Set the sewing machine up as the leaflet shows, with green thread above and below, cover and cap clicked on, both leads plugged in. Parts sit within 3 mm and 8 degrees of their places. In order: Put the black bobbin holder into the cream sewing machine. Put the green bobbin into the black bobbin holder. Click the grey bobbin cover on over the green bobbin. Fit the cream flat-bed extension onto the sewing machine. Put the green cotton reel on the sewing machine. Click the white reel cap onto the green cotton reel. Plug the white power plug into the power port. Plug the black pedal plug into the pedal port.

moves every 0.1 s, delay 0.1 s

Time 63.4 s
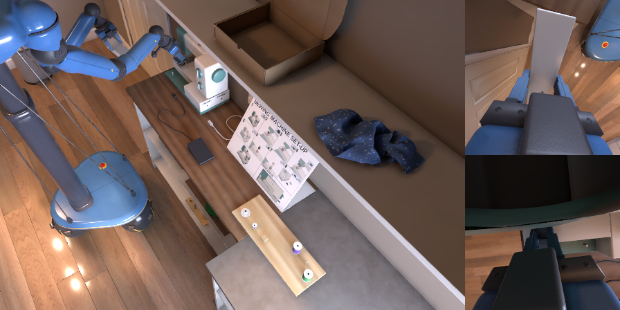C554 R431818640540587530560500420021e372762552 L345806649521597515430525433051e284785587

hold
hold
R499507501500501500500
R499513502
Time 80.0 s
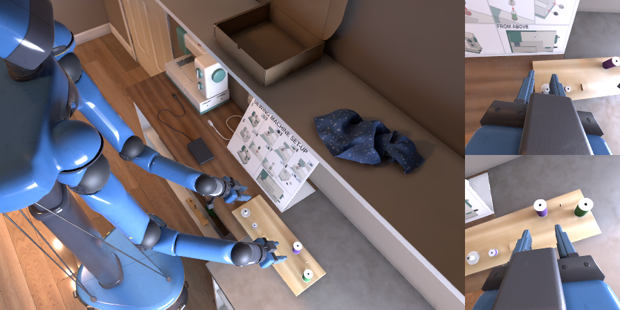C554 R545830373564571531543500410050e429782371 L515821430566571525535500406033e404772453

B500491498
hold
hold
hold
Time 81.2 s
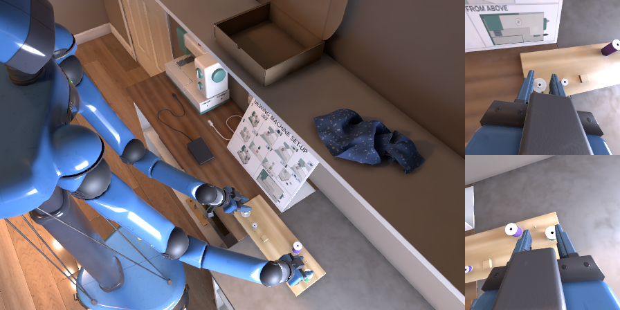C554 R568827359562570535549500413050e453772359 L516831424568571518526500403033e406773449

R509505495
L500500500
hold
hold
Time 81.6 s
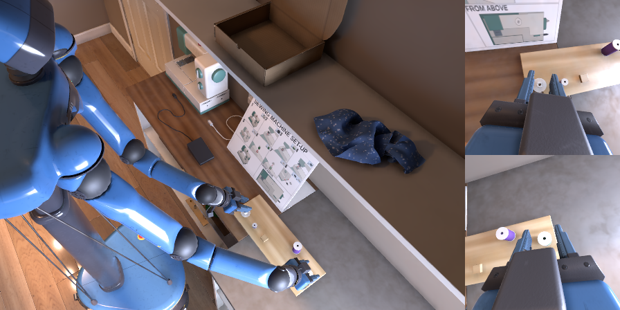C554 R572829357561571535550500414050e461767356 L516831424568571518526500403033e406773449

R500510500 L500508501
R500519500 L500517500
R500521500 L500521500
R500519500 L501520499
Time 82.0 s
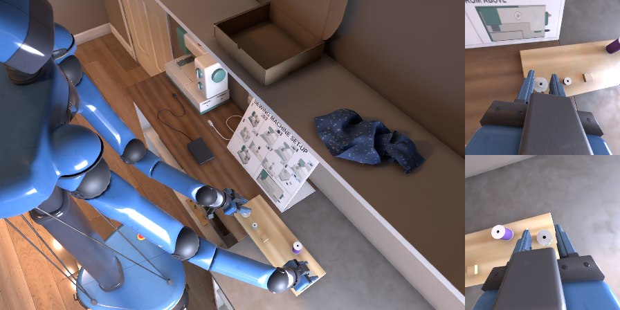C554 R571834357561571535550499414050e463765356 L516836424568571519526500404033e407772449

R500518500 L500518500
R500515500 L499514500
R500509500 L499508500
hold
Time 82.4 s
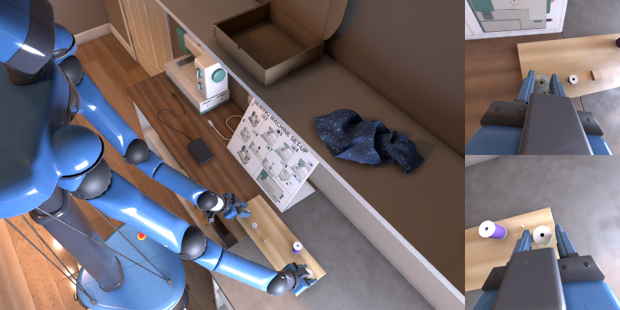C554 R572841357562570535550500414050e468760354 L516843424568571519526500404033e410770447

hold
hold
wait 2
R500500499
hold
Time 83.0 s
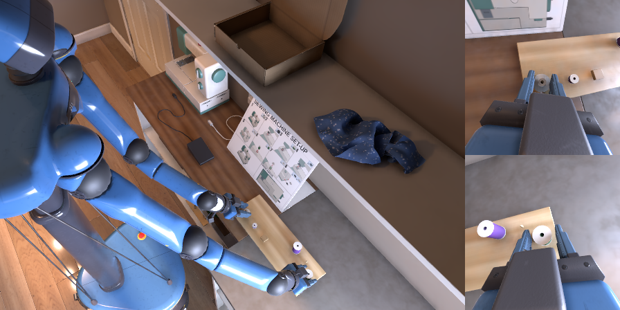C554 R572842357561571535550499414050e469759354 L516843424568571518526500403033e410770447

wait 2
R500499500500500500460 L500499500500500500467
R500499500500500500460
R500500500500500500460
hold
R500499500500500500464
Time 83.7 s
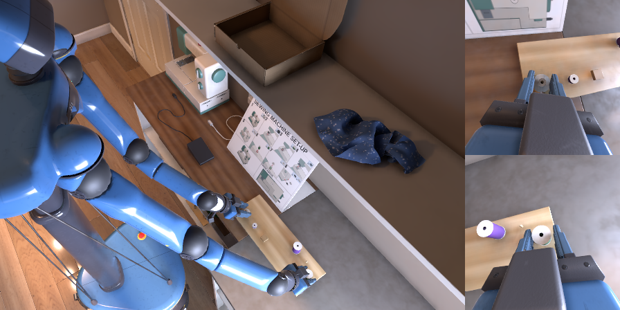C554 R572842357561571535550500413035e470759354 L516843424568571518526500404029e410770447

hold
hold
hold
hold
hold
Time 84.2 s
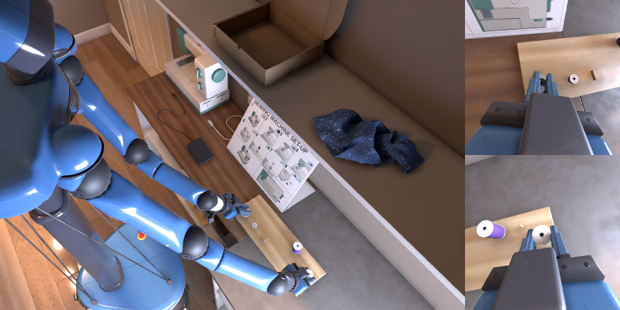C554 R572842357561571535550500413032e470759354 L516843424568571518526500403014e410770447

hold
hold
R500487500 L499488501
R499474502 L498475503500501500500
R496467509 L492468513500502500500
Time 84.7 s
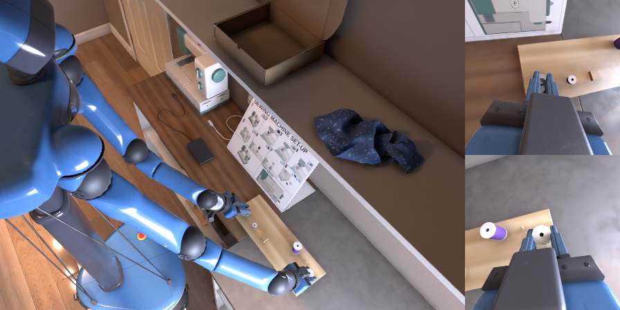C554 R572838357561571535550500413032e468761355 L516840424568571518526500403014e409771447

R493463517 L486466523500504500500
R490463528 L481466529500505500500
R488466536 L480466532500505499500
R487468540 L480467534500505499500
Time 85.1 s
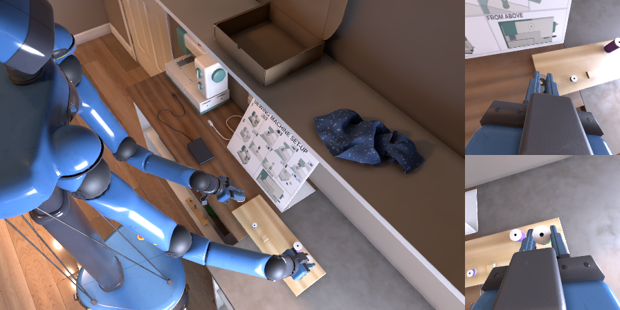C554 R568823366561571535550499413032e456770360 L509825434569571513519500402014e397778456

R487467540501500500500 L480468533500505500500
R487467540 L481469532500505500500
R487468539 L482470531501505500500
R488467539 L485475525501504500500
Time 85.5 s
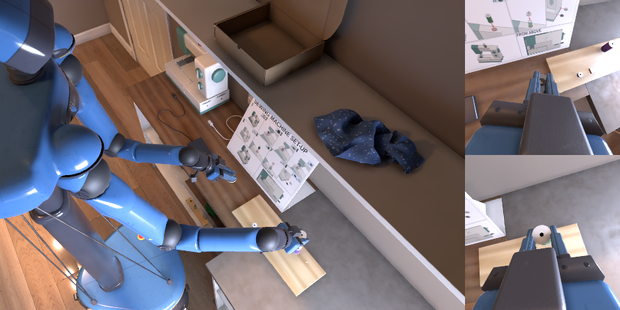C554 R563808383562571535549500413032e448776367 L500810448570571507511499401014e384783464

R488467539 L489483518500502500500
R487467539 L495492510500501500500
R487468539 L499497503
R488468539
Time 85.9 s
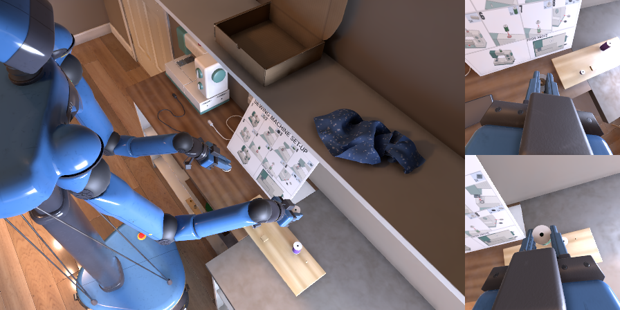C554 R557793400562571535549500413032e445777373 L496804455571571505507499400014e379784467

R488467538
R487466539
R487466539500500500500
R487467539
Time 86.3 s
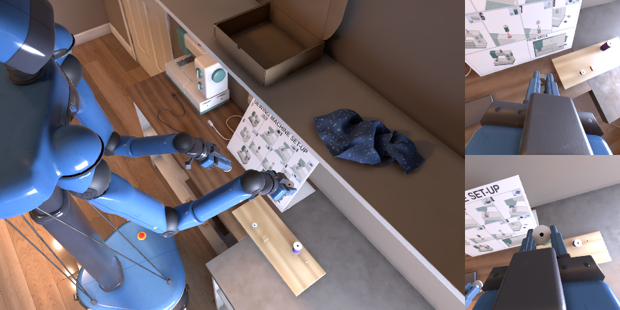C554 R551779417562571535549500413032e446776379 L496804455571571505508500400014e379784467

R487467539
R487467538
R488469536
R490476529
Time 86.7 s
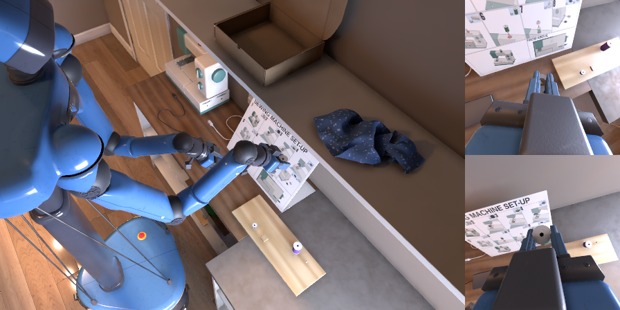C554 R546766432562571534549499413032e450772388 L496804455571571505508500400014e379784467

R493482521
R496490510
R499497503
hold
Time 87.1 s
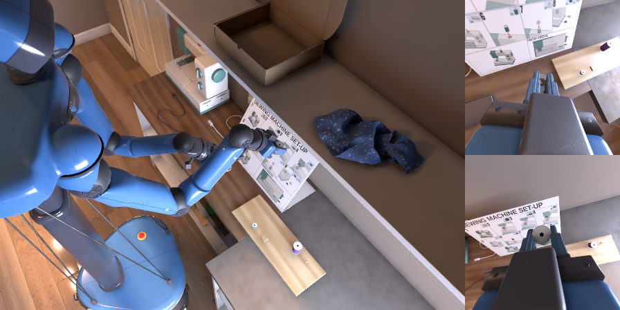C554 R543758442562571534549500413032e453769394 L496804455571570505508499400014e379784467

hold
hold
hold
B501502503
B503510511
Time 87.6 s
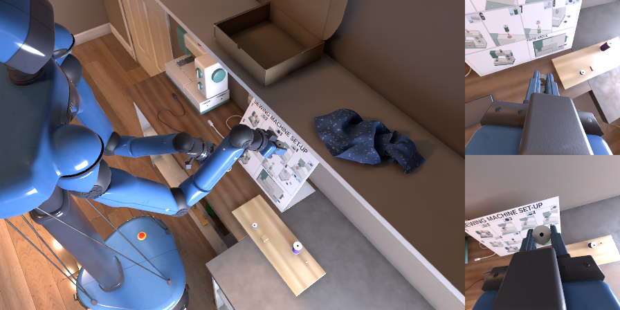C554 R543758442562571535549500413032e453769394 L496804455571571505508500400014e379784467

B506521523
B508533535
B510543545
B512551554
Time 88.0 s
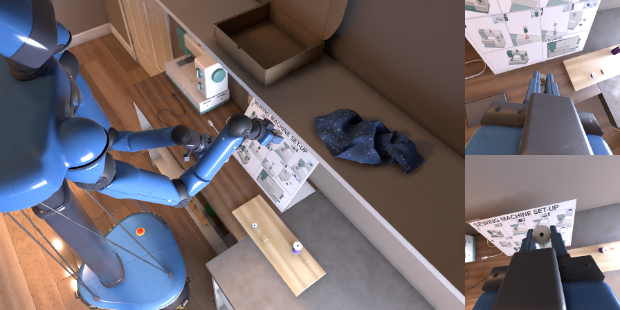C554 R540758460559570539555501417032e453769408 L492804470570571511514500401014e374784476

B513556561
B514560565
B514562567
B514562567
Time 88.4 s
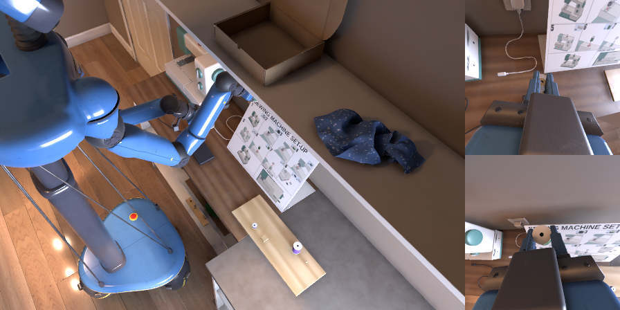C554 R522758517551571549569500428032e447769448 L474804518567571522532499405014e357784501

B513560565
B512555560
B511548553
B510540543
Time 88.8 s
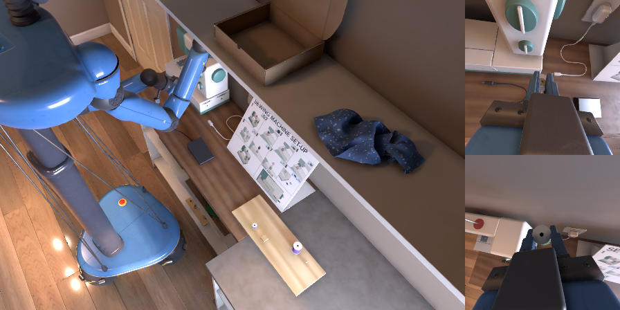C554 R496758566542571557581499441032e432769489 L448804559562571534548499412014e334784523

B508530533
R503499495 B505519521
B502508509
hold
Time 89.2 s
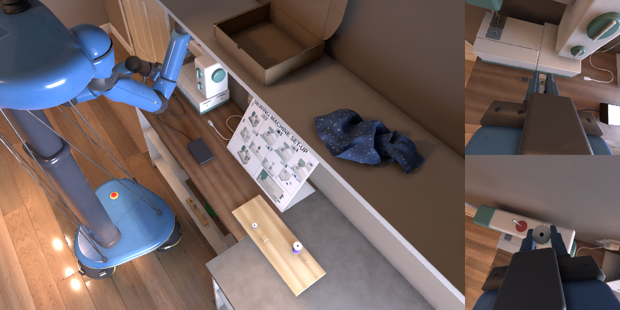C554 R471758598535571562588499452032e421769510 L425804585558570541559499419014e319784533

hold
hold
hold
hold
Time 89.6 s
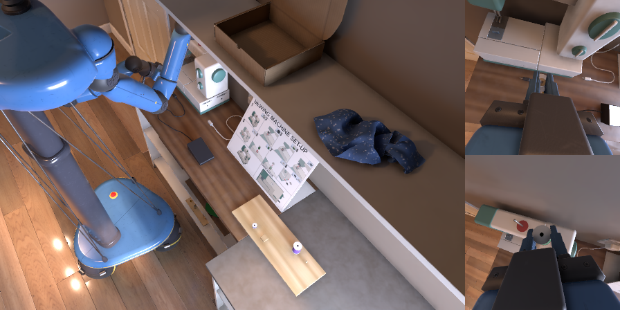C554 R472758597534571562588500452032e421769510 L425804584557571542559500419014e319784533

hold
hold
hold
R497492509
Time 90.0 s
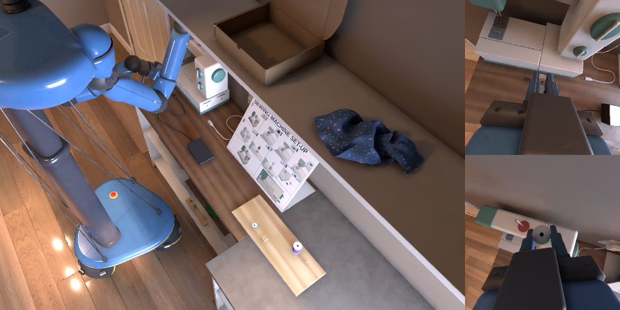C554 R471758599534571562588499452032e421769510 L425804585557571542559499419014e319784533

R492485521500501500500
R486487534
R483493541500502500500
R486501535
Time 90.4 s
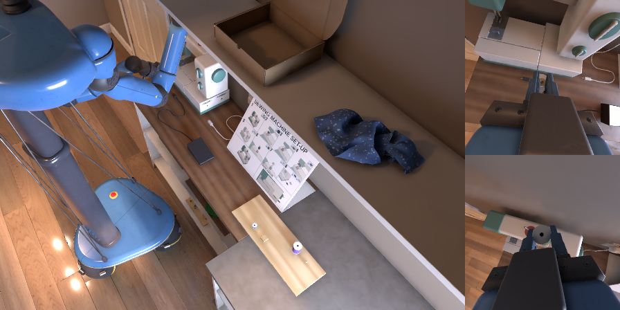C554 R469754604535571562587500451032e421765517 L425804584557570542559500419014e319784533

R490506524
R495505511501500500500
R499502502
hold
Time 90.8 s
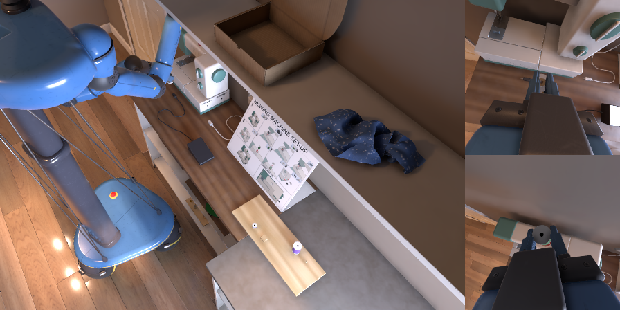C554 R463755618536571561587500450032e418761523 L425804585557571542559499419014e319784533

hold
hold
hold
R499500501
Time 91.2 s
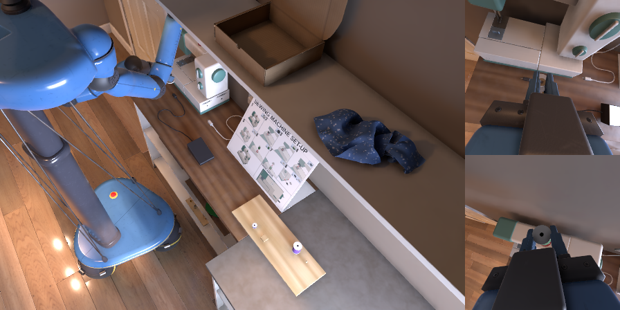C554 R464755618536570561587500450032e418761523 L425804585557570542559500419014e319784533

R499500501
hold
hold
R500505501
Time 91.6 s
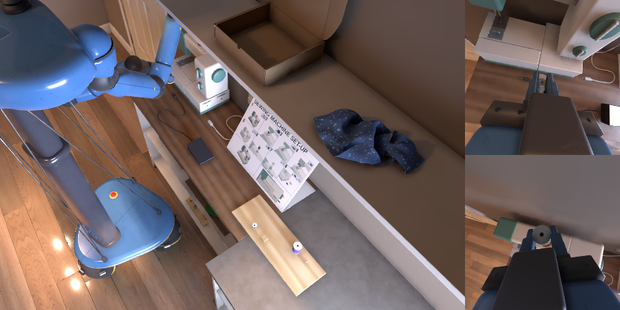C554 R463755619536570561587500450032e418761523 L425804585557571542559500419014e319784533

R500510502
R499511501
R499508500
R500506500
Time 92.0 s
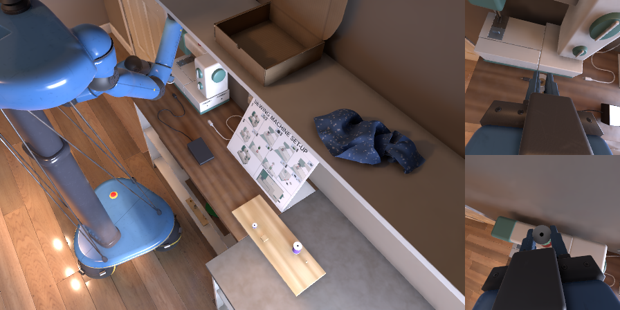C554 R463759619536571561587500450032e417762522 L425804585557571542559500419014e319784533

R500506500
R500504500
hold
hold
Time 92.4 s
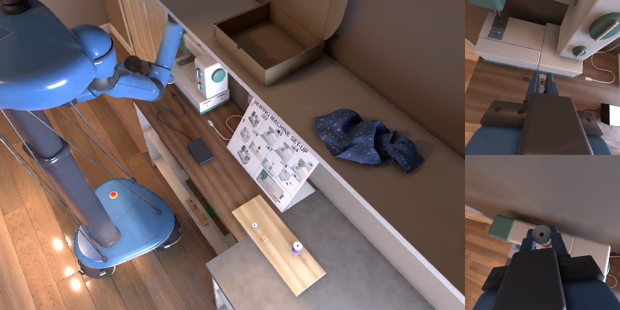C554 R463761619536571561587500450032e417763521 L425804585557570542559500419014e319784533

R500509500
R500519500
R500523500
R500520500
